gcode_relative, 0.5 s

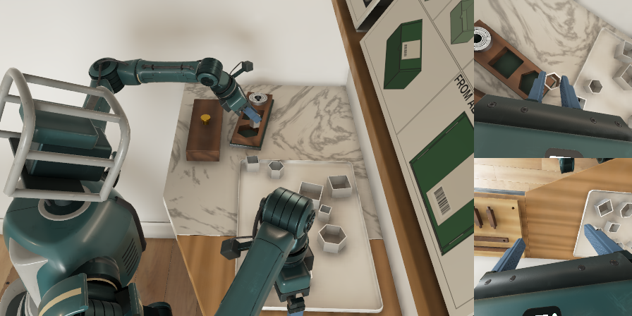R 370 -300 247, 0 0 -100, 0 100 0, 110. L 540 384 121, 62 -1 -79, 1 -100 2, 27. Base. Camera 162 -763 986, 21 73 -65, 96 -27 0

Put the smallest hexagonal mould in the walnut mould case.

T2 G91 G1 X-6.6 Y34.9 Z-29.3 A-0.2 B0.0 C1.2 S17.6
